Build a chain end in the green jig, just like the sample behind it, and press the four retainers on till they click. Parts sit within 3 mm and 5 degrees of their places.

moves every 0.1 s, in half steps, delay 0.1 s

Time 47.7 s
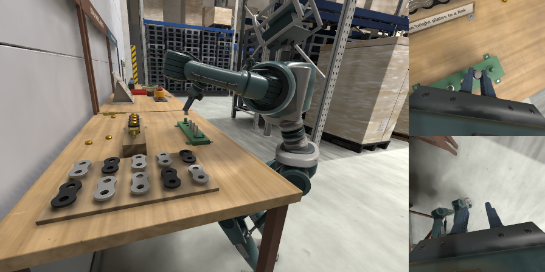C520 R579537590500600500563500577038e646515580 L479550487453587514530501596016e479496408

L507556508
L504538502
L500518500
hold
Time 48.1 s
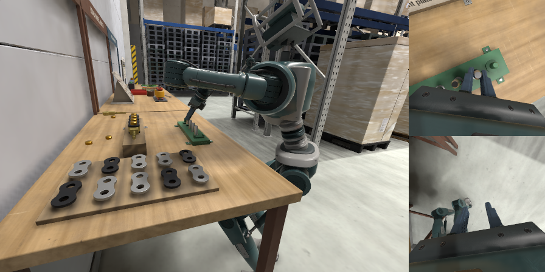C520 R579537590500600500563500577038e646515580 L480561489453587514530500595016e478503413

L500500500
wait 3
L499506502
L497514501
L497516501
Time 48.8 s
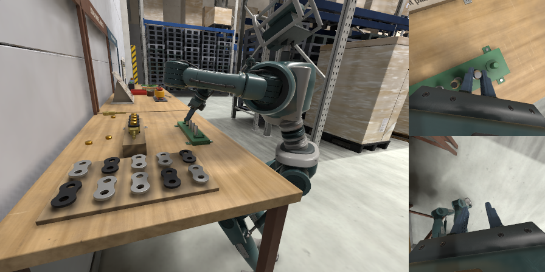C520 R579537590500600500563500577038e646515580 L480563489453587514530500595016e477504413

L500514500
L502514501
L500512500
L500508500
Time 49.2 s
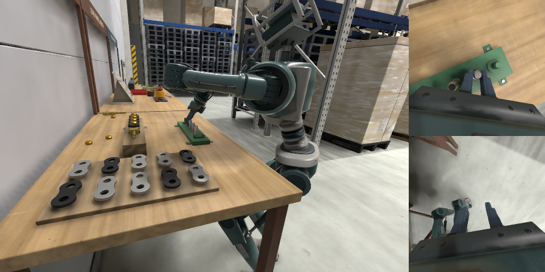C520 R579537590500600500563500577038e646515580 L480566489453587515530500595016e477505413

L501504498500500500500
hold
hold
L501506498500500500522
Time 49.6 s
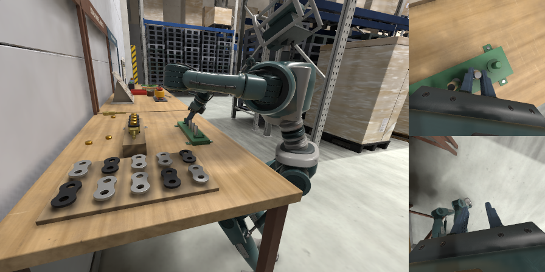C520 R579537590500600500563500577038e646515580 L480566489452587515530500595016e477506413

Le501494503
hold
hold
hold
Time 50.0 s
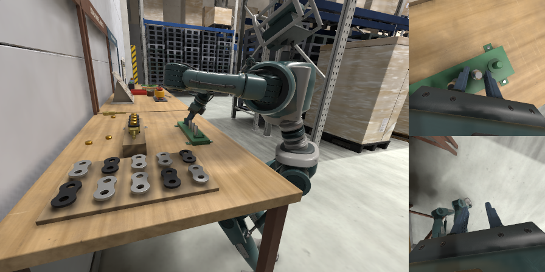C520 R579537590500600500563500577038e646515580 L480567489452586515530500595038e477505413

hold
L500488500
L500470500
L497448497
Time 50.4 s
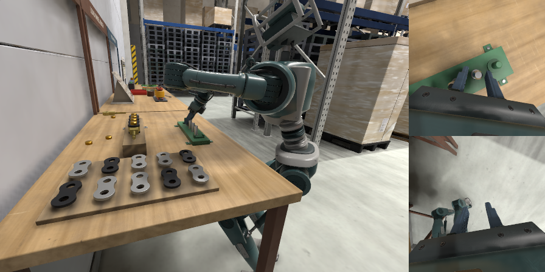C520 R579537590500600500563500577038e646515580 L480564489452587515530500595038e478503413

L494428489
L487434467500506496510
L476462438498514490500
L468486417494520489500
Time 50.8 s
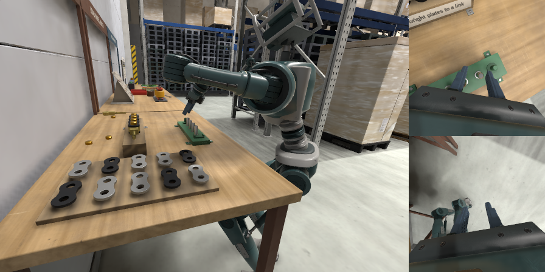C520 R579538590500600500563500577038e646515580 L478552484455588516533500594046e478498407

L465492409494524489500
L464494406494524489500e539510383
L462494405494522489500e546510391
L463494404494522489500e550514406
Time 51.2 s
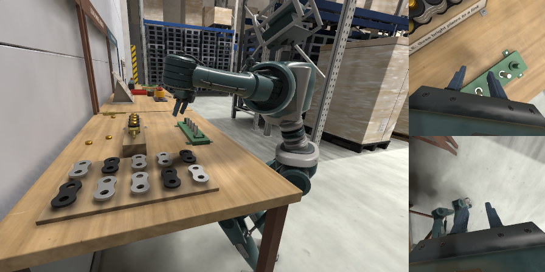C520 R579537590500600500563500577038e646515580 L470550464465592519549500587048e484500381

L463492404494522489500
L463492404493522490500
L461494403492524490500
L461494403491524491500
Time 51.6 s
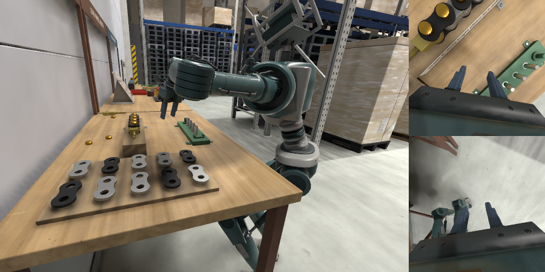C520 R579537590500600500563500577038e646515580 L460548439478596519564499577048e497505359

L461494403491522491500
L462494401491522491500
L462492401490524493500
L461492403490524493500
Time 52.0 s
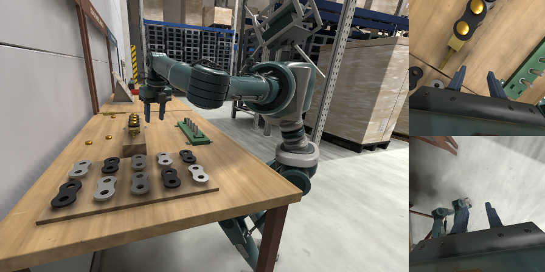C520 R579537590500600500563500577038e646515580 L453547420487598516575499566048e503507353

L461492403490522493500
L461492403489522495500
L460494400489522495500
L463496404487524494500
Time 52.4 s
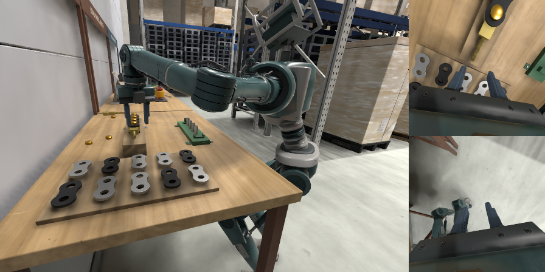C520 R579537590500600500563500577038e646515580 L443545396495599510586499551048e506508350

L466500411485528493500e491492509
L468512421486526496500e489488510
L470528427490518498500e494500504
L475548440494510499500e499506502
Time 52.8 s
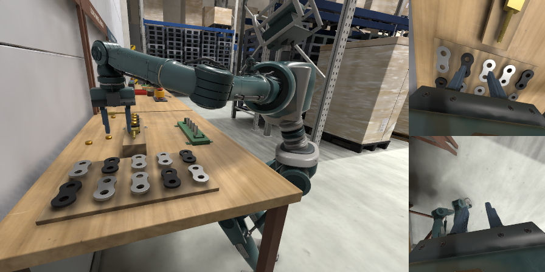C520 R579537590500600500563500577038e646515580 L436548377500600502594499535048e505507352

L482566458496504500500
L489564477
L496550489
L499530497
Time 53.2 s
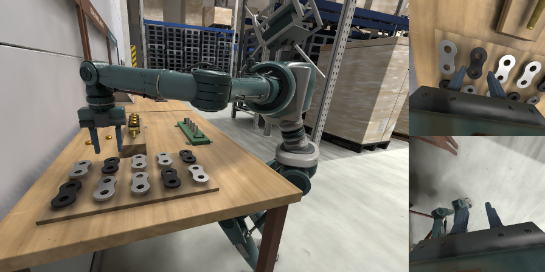C520 R579537590500600500563500577038e646515580 L433561371501600500594499533048e505509352

L500512500
hold
hold
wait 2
L501514503
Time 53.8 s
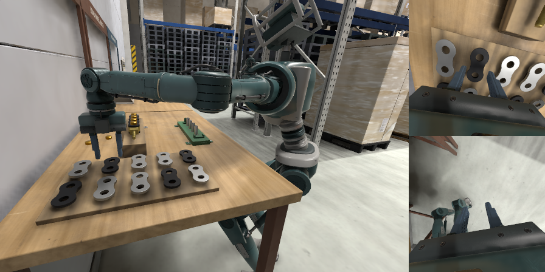C520 R579537590500600500563500577038e646515580 L433562371500600500594500533048e505509351

L501530503502500501500
L499534502
L500528500
L500516500
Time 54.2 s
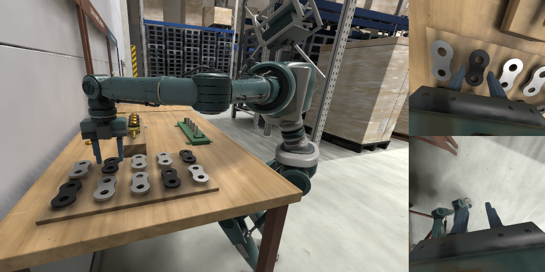C520 R579537590500600500563500577038e646515580 L433567372500600500594500533048e505510351

hold
hold
L500500500500500500460
L500500500500500500460
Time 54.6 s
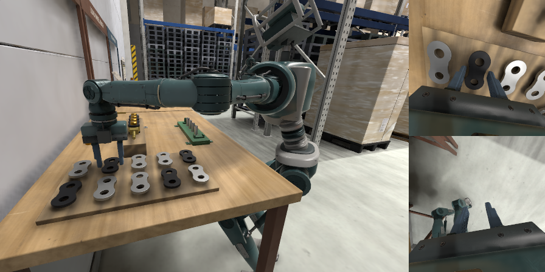C520 R579537590500600500563500577038e646515580 L433569372500600501594500533048e505510351

L500500500500500500460
L500500500500500500465
hold
hold
L500480500
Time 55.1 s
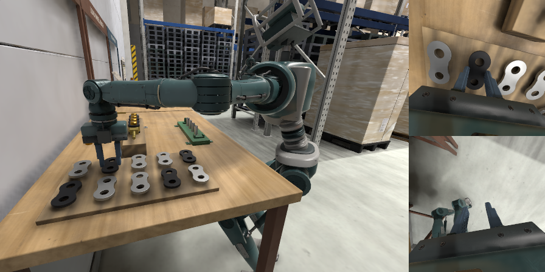C520 R579537590500600500563500577038e646515580 L433569372500600501594500533034e505510351

L501456503
L503430508
L508414517
L514410535
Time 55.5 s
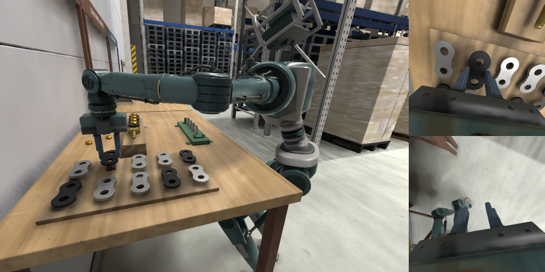C520 R579537590500600500563500577038e646515580 L434558373500600501594500533034e505509351

L523418555
L532438574
L538462588
L542484595
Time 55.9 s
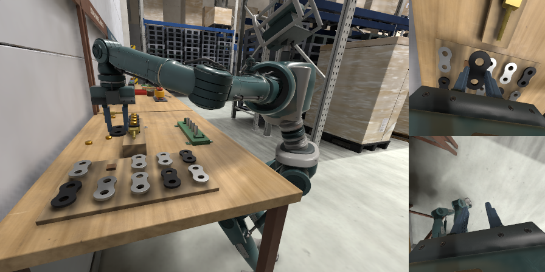C520 R579537590500600500563500577038e646515580 L438544384500600500594500533034e504507352

L543498597e484490515
L542506599e480488519
L542508599501502498500e475486526
L542508599
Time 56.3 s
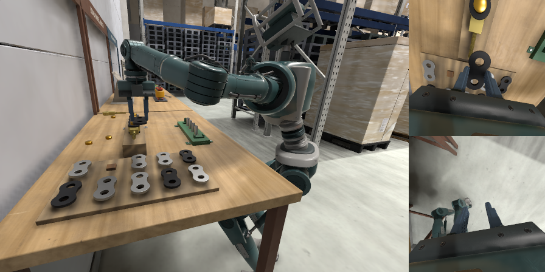C520 R579537590500600500563500577038e646515580 L448542405499600500594501533034e501505355

L543506597500500500500
L542508599
L542508599
L543508597
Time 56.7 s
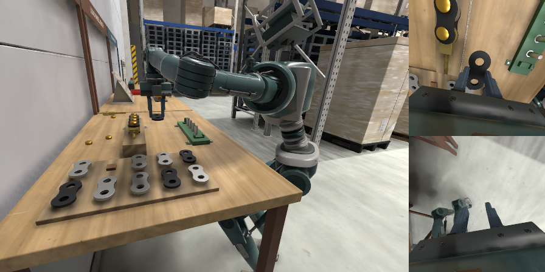C520 R579537590500600500563500577038e646515580 L458544429499600500594501533034e492502366

L543506597
L542506599e464480569
L540506598
L541506596
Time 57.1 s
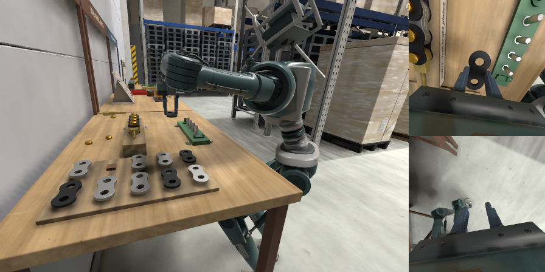C520 R579537590500600500563500577038e646515580 L468546451499600500594500533034e484499381

L543506597
L543508597500500500500
L540510594
L535520582
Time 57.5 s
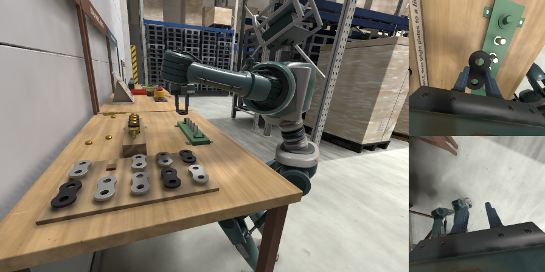C520 R579537590500600500563500577038e646515580 L478548472500600500595500533034e479497400

L527530565
L514536535
L505532513e498510514
L502518501e499502502
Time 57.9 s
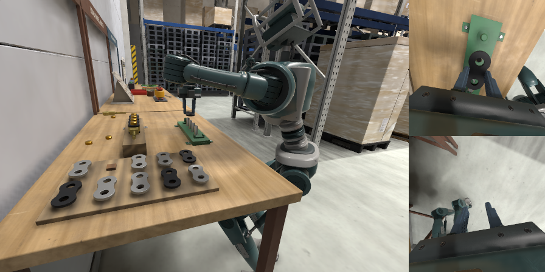C520 R579537590500600500563500577038e646515580 L483555484500600500595500533034e478500409

L500504500e500498500
hold
hold
hold
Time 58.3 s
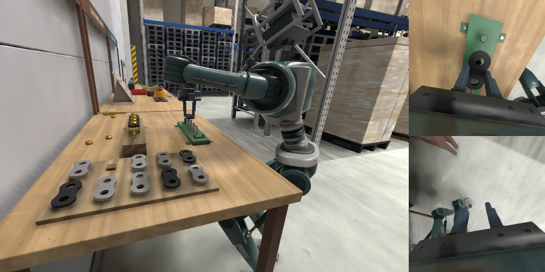C520 R579537590500600500563500577038e646515580 L483556484500600500595500533034e478499409

L502506492
L501514487501502498500
L501518489
L499518497
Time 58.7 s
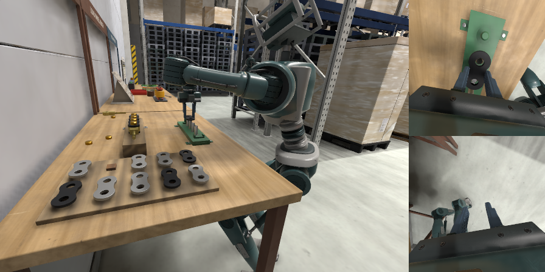C520 R579537590500600500563500577038e646515580 L483558483500600501595499532034e478500408

L500520500
L500526500
L500532500
L500536500
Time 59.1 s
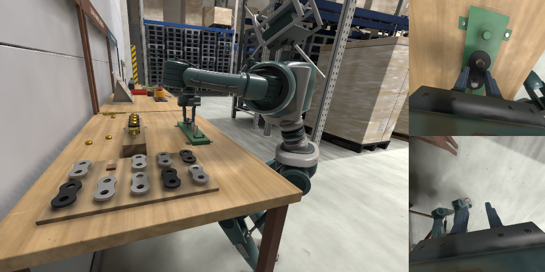C520 R579537590500600500563500577038e646515580 L483565482501600501595499532034e478504408

L500532500
L500522500
L500512500
hold
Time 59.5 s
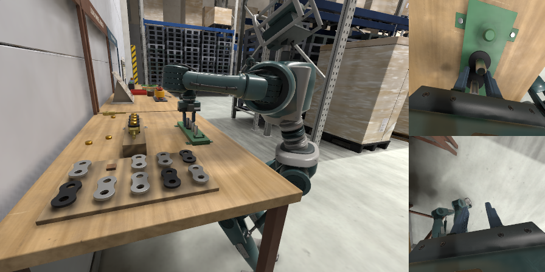C520 R579537590500600500563500577038e646515580 L483570482500600501595500532034e477506408

hold
L501504498500500500514
hold
L500504500
hold
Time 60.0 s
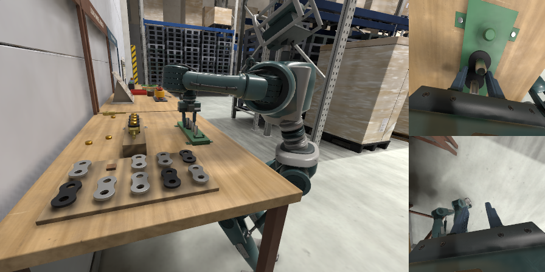C520 R579537590500600500563500577038e646515580 L483570482500600501595500532048e477506408

L500490500
L500470500
L500446500
L500426500
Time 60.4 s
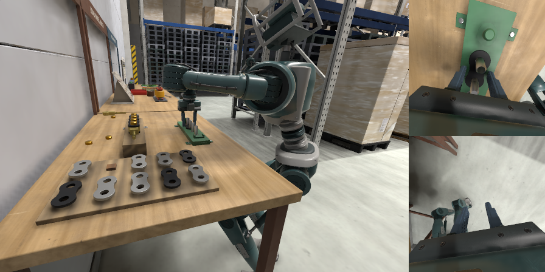C520 R579537590500600500563500577038e646515580 L483566482500600501595500532048e478504408

L495416487
L487416465
L479434442e513470444
L469466419e517488422
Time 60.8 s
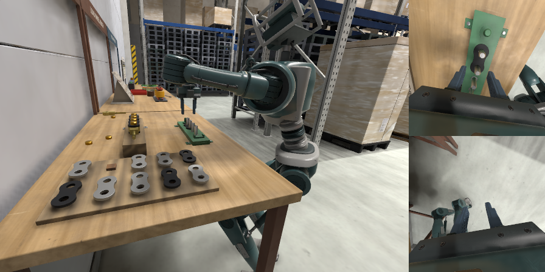C520 R579537590500600500563500577038e646515580 L481548477500600501595500532048e479496400

L462488405e520508410
L461498403e524510414
L461500403
L462500405
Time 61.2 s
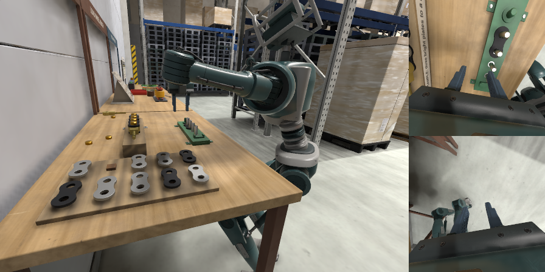C520 R579537590500600500563500577038e646515580 L473545457500600501595500532048e485498380

L461498403500500500500
L461498403
L461498403
L461498404
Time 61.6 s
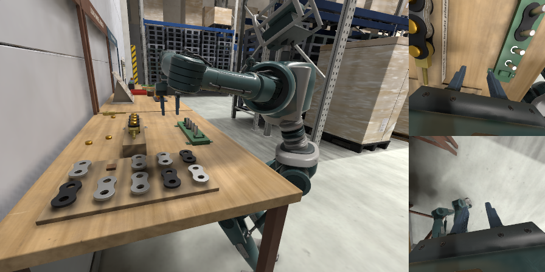C520 R579537590500600500563500577038e646515580 L465545438500600501595500532048e491501368

L461500404
L463500404
L463500404
L461498403
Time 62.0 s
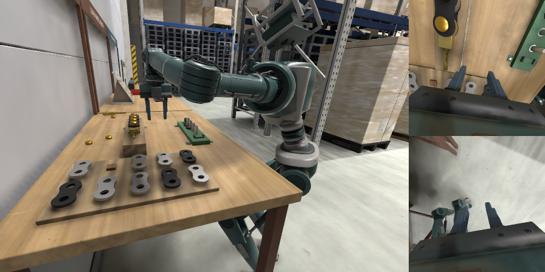C520 R579537590500600500563500577038e646515580 L456545417500600501595499532048e499505357

L461498404
L461498403
L461500403
L461500404
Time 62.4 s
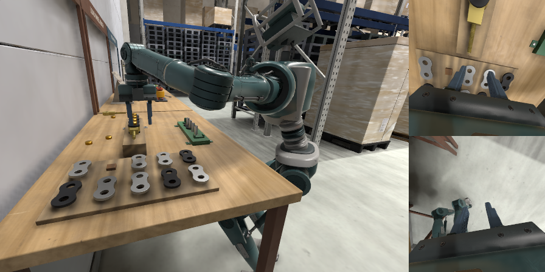C520 R579537590500600500563500577038e646515580 L447544392501600501595499532048e506508350

L461498404499500502500
L461498403
L461498403
L461498404e490490511
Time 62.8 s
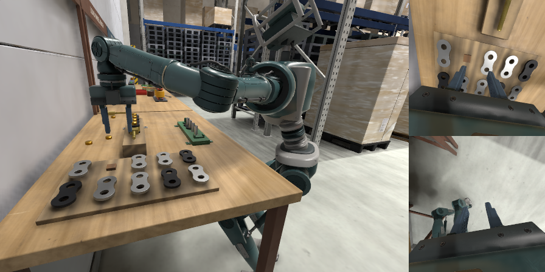C520 R579537590500600500563500577038e646515580 L438544371501600501595499532048e507508350

L461500404499500502500e484486515
L459502404
L463514410
L466534420
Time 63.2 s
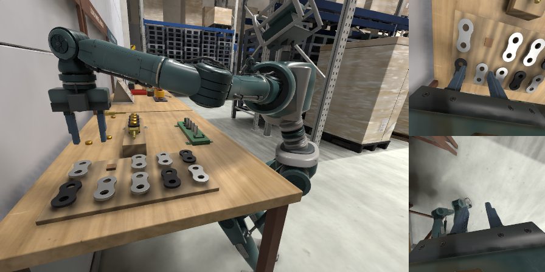C520 R579537590500600500563500577038e646515580 L431544352501600501595499532048e503506353

L471550434
L478564457
L485566475497498503500
L492552490
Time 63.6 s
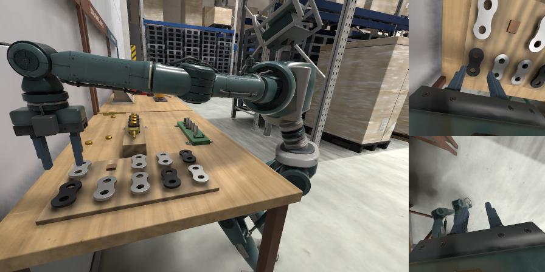C520 R579537590500600500563500577038e646515580 L425555338501600501595499532048e495506362

L496532498499500502500
L497514501
hold
hold
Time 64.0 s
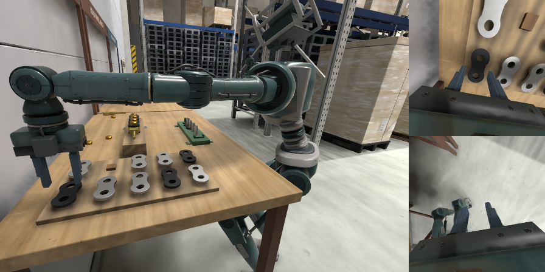C520 R579537590500600500563500577038e646515580 L424563336500600500595500533048e494509362

L500500500
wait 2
L504514502
L505530503
L504534500501498498500
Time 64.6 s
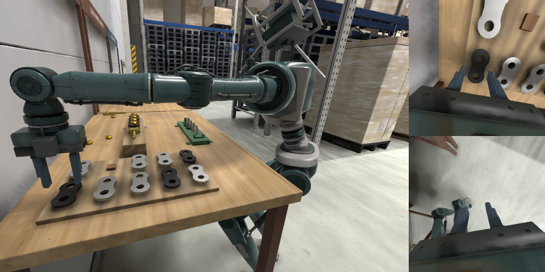C520 R579537590500600500563500577038e646515580 L424565337500600500595500533048e496511361

L502526501
L499514502500500500500
hold
hold
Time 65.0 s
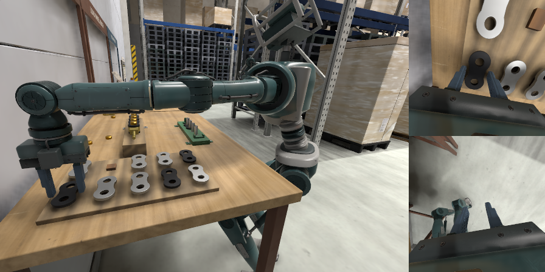C520 R579537590500600500563500577038e646515580 L425569337501600500594499533048e495512361

L500500500500500500460
L500500500500500500460
L500500500500500500460
L500500500500500500465
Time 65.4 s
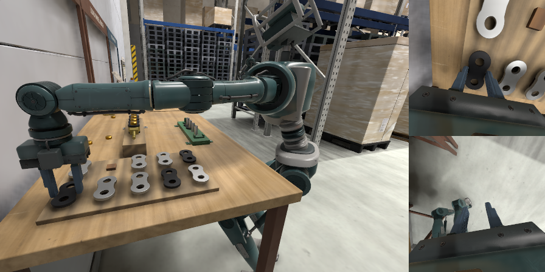C520 R579537590500600500563500577038e646515580 L425569337500600500594500533035e495512361

hold
hold
L500482500
L502460501
L507436510
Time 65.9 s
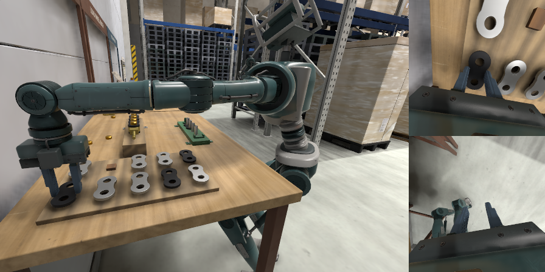C520 R579537590500600500563500577038e646515580 L425568337501600500594499533034e495511361

L512422521
L522424543
L532438563
L543462579
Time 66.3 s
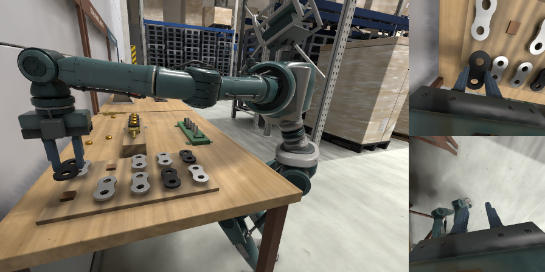C520 R579537590500600500563500577038e646515580 L428551344500600500594500533034e503507353

L547482588501502498500
L550492592
L549496593
L549496593
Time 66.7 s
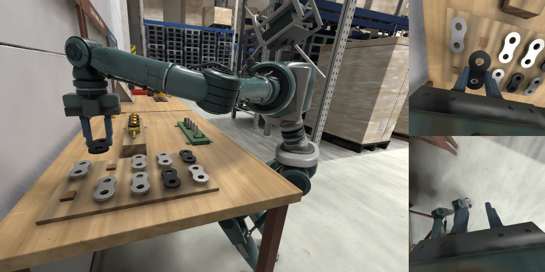C520 R579537590500600500563500577038e646515580 L437547360500600499595501533034e509509348

L547496593
L549496593
L549496593
L549496593
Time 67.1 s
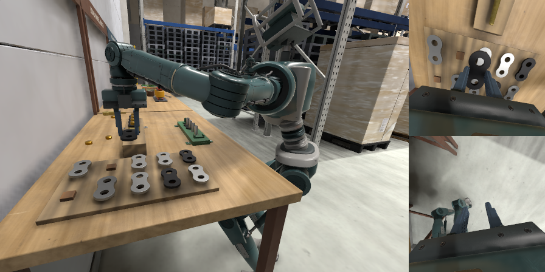C520 R579537590500600500563500577038e646515580 L448546380499600499594501533034e512510346

L548498595
L547496593
Re499500502 L547496593e474486519
L549496593e471482524
